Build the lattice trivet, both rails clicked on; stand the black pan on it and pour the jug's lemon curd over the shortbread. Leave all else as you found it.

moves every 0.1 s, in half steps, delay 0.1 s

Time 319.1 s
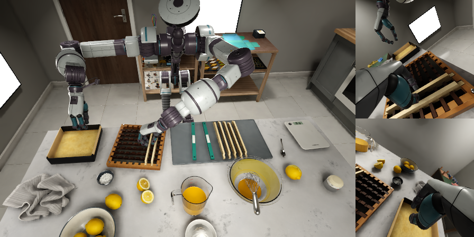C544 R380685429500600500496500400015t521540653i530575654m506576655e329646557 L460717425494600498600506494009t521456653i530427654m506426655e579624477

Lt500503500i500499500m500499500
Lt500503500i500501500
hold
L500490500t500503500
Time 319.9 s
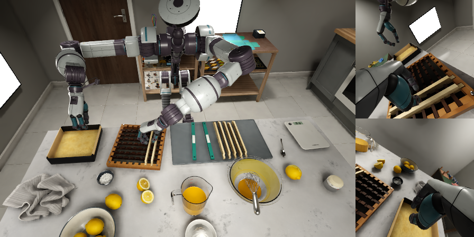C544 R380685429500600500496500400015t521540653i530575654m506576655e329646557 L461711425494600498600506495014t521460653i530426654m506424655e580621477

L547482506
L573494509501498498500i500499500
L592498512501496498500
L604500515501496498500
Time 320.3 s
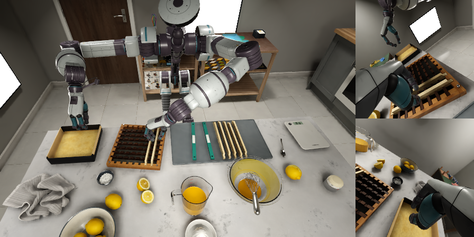C544 R380685429500600500496500400015t521540653i530575654m506576655e329646557 L473707426495600497600505496015t521460653i530425654m506424655e588617481

L609500515501496498500
L609498515502496497500
L609500515502496497500
L610500513
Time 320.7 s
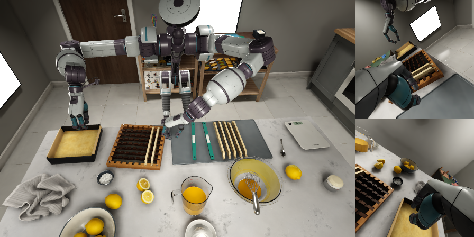C544 R380685429500600500496500400015t521540653i530575654m506576655e329646557 L496707429496600497600504500015t521460653i530425654m506424655e606615489

L610500513501496498500
L610500516502496497500
L609500515502496497500
L609500515502496497500
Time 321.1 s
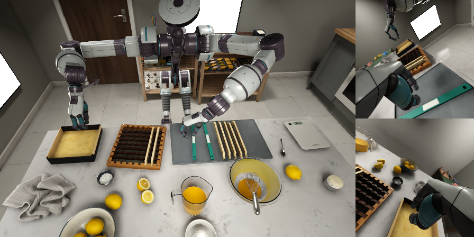C544 R380685429500600500496500400015t521540653i530575654m506576655e329646557 L520707432498600497600502502015t521460653i530425654m506424655e624615501

L608500512502496497500
L610502513502496497500
L605506513
L592516512501498498500e544514548
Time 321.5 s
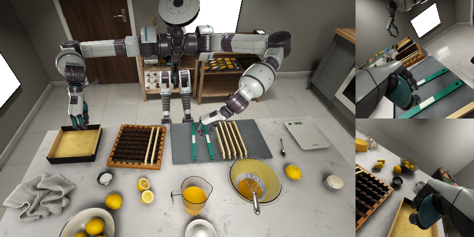C544 R380685429500600500496500400015t521540653i530575654m506576655e329646557 L544708435499600498600501506015t521460653i530425654m506424655e638617513

L576526511501496498500e532512536
L552528506
L530522503
L513512501501500498500
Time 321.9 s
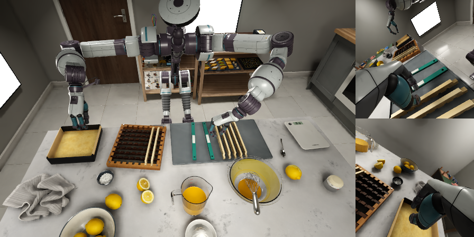C544 R380685430500600500496500400015t521540653i530575654m506576655e329646557 L558713437500600498600501507015t521460653i530425654m506424655e646621522

hold
hold
hold
L500508500
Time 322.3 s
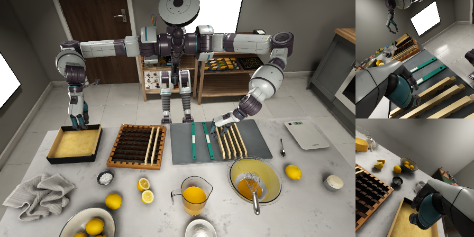C544 R380685429500600500496500400015t521540653i530575654m506576655e329646557 L559713437500600498600500507015t521460653i530425654m506424655e647622522

L498514499503500499500
L499518497
L499518497
L500516500
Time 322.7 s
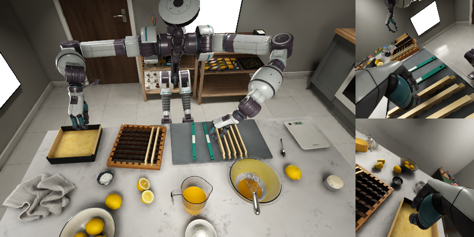C544 R380685429500600500496500400015t521540653i530575654m506576655e329646557 L559716437501600500600499507015t521460653i530425654m506424655e646623521

L502514501
hold
hold
hold
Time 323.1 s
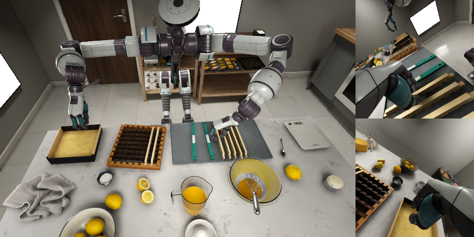C544 R380685429500600500496500400015t521540653i530575654m506576655e329646557 L559719437501600500600499507015t521460653i530425654m506424655e646624521

hold
Lt500496500i500503500m500504500
L502500501t500494500i500504500m500505500
Li500504500m500505500
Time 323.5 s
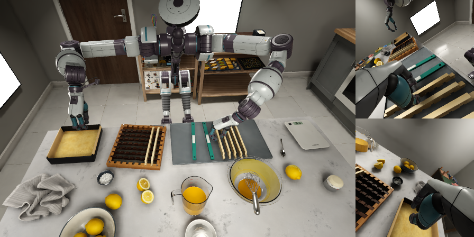C544 R380685429500600500496500400015t521540653i530575654m506576655e329646557 L559719437501600500600499507011t521458654i530426654m506426655e646624521

L503498499t500496499i500502500m500501500
L501490498t501491497i500505498m500503498
L500476500t501486495i500508497m501504497
L499454502t501489496i500507497
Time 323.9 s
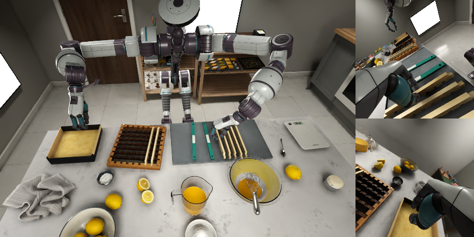C544 R380685429500600500496500400015t521540653i530575654m506576655e329646557 L560717437501600500600499507006t522455653i530428654m505428654e646624521

L497438501t501488496i499508497m500505498
L485442498500502500500t501486496i499509497m500506498
L467458498500502500500t501484495i499511497
L442480493500502500500i500511496
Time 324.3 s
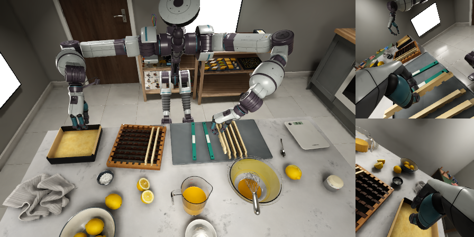C544 R380685430500600500496500400015t521540653i530575654m506576655e329646557 L558706437500600499600500507005t522454653i529429654m506429654e646619523

L421494490499504502500t501485495i500510496e460482457
L401500488t501487496i500509497m500505498
L393498486499504502500t501488496i500508497
L388500487499504502500m500504498
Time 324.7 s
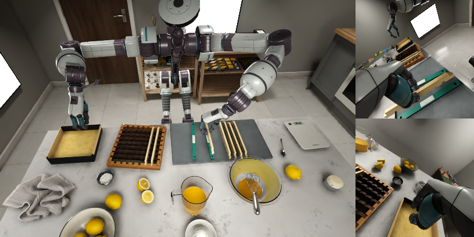C544 R380685429500600501496501400015t521540653i530575654m506576655e329646557 L540704435500600499600500505005t522454653i530429654m506429654e638615514

L388500487499504502500t501489496i500507497
L389500486496504503500
L390500487498504503500
L390500487498504503500t501487496i499509497m501505498
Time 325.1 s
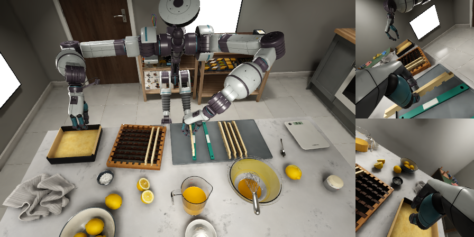C544 R380685429500600500496500400015t521540653i530575654m506576655e329646557 L516704432499600498600501501005t522454653i530429654m505429654e624613501

L389500486498504503500t501485495i499510497
L389500486496504503500t501484495
L388500487498504503500
L388498487498504503500
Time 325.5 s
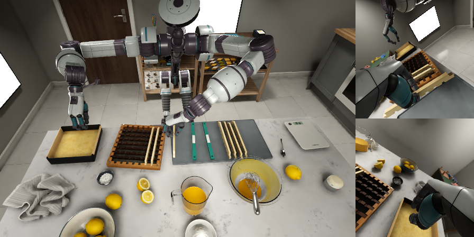C544 R380685429500600501496501400015t521540653i530575654m506576655e329646557 L491704429497600498600503498005t521454653i529429654m506429654e607613490

L390500487499504502500t501486496
L390498487497504501500
L393500486496504503500t501487496i500509497
L406500488498504503500t501488496i500508497m500504498
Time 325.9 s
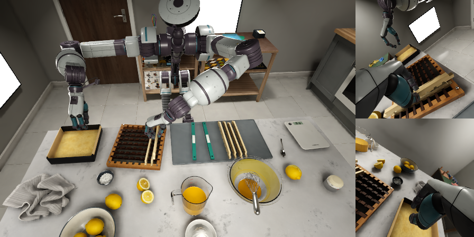C544 R380685429500600501496501400015t521540653i530575654m506576655e329646557 L468704427496600497600504495005t521454653i529429654m506429654e588614482

L425504490t501489496i500507497
L453514494499502502500t501490497
L474524497i500507498m500504499
L489526499t501488496i500508497
